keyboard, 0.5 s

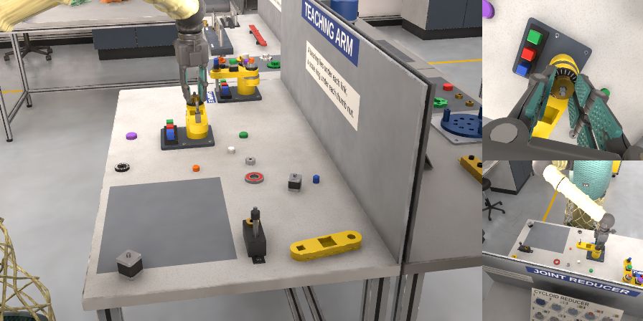R -141 515 1384, 0 100 1, 95 0 30, 29. Base. Camera 652, -1 47 88, 100 2 0

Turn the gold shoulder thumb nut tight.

> r1 e56 x9
